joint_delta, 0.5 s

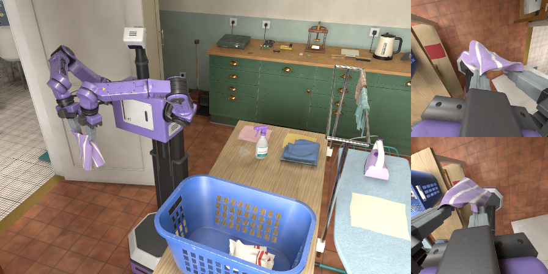R joints 150 23 52 94 -3 -91 67, 457 -54 1278, 1 21 -98, 13 -97 -20, 2. L joints 143 23 61 90 -7 -95 70, 460 33 1278, -1 -20 -98, -21 -96 20, 3. Torso joints 841. Base. Camera 1289 1057 2032, -74 -42 -53, -49 87 -1

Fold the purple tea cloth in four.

R499496499498499498501499 L498502498500498500497499 B561500499
